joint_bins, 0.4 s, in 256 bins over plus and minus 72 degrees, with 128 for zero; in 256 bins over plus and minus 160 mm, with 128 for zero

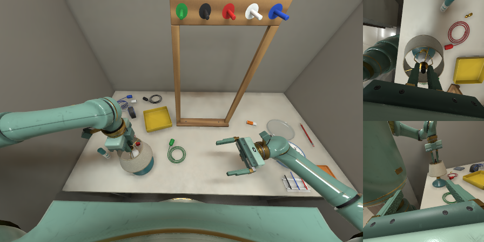R joints 2 50 -25 104 -72 85 -123, 288 -158 220, -16 98 -8, 99 16 -3, 110. L joints 68 57 -83 131 104 -107 19, 328 222 211, -1 0 -100, 100 4 -1, 20. Torso joints 421. Base. Camera 114 2 670, 61 1 -80, 2 -100 0

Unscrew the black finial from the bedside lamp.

128 128 128 128 128 128 128 255 123 128 133 128 128 125 44 47 128 128 128 128
